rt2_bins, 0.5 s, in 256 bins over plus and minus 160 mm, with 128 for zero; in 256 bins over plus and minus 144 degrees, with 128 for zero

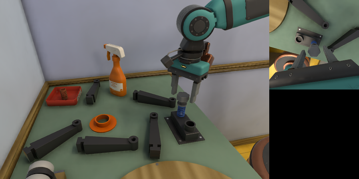R 700 0 119, 0 -1 -100, 72 -70 0, 60. Camera 837 494 424, 4 -86 -50, -100 -4 -1

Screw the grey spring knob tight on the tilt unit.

0 112 128 154 120 123 168 116
